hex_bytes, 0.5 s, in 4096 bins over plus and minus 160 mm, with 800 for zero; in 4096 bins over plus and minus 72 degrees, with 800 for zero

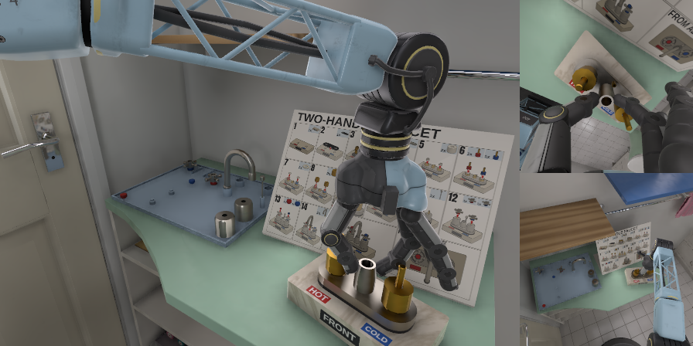R 159 317 385, 1 100 0, 99 -1 -13, 22, tips 0 -23 176, 30 105 171, 0 21 178, -30 104 172. Camera 1250, 0 40 92, 100 1 0

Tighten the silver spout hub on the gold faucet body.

8017FD8097FE806607CE08007A280F8008117F88008638108008097F0
